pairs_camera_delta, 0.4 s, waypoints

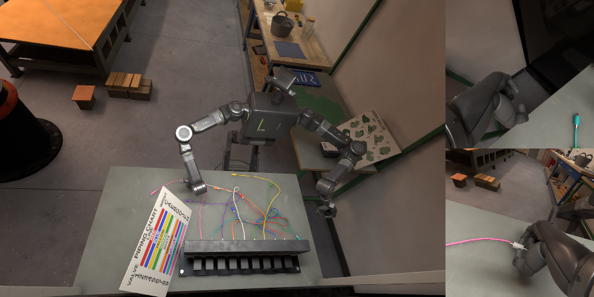R -221 213 1297, -49 45 74, 13 -81 58, 1, tips 18 34 106, 19 56 109, 6 43 70, -10 41 62, -21 40 56. L 573 393 1178, -32 76 56, -94 -33 -10, 14, tips 17 -27 106, 17 -68 108, 6 -44 74, -10 -41 66, -21 -39 60. Base. Camera 2057, 15 -56 -81

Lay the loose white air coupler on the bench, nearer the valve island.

R: position x=+4 y=-15 z=-22 rotation rx=-0.1 ry=-0.5 rz=-0.6 grip=-1 thumb thumb_x=+0 thumb_y=+6 thumb_z=-2 index index_x=+2 index_y=-11 index_z=-5 middle middle_x=+0 middle_y=+0 middle_z=-5 ring ring_x=+0 ring_y=+0 ring_z=-4 little little_x=+0 little_y=+0 little_z=-3 | L: position x=-1 y=+0 z=+0 grip=+1 thumb thumb_x=+0 thumb_y=+0 thumb_z=+0 index index_x=+0 index_y=+0 index_z=+0 middle middle_x=+0 middle_y=+0 middle_z=-1 ring ring_x=+0 ring_y=+0 ring_z=-1 little little_x=+0 little_y=+0 little_z=-1 | base forward=+0 left=+0 turn_left=+0.0
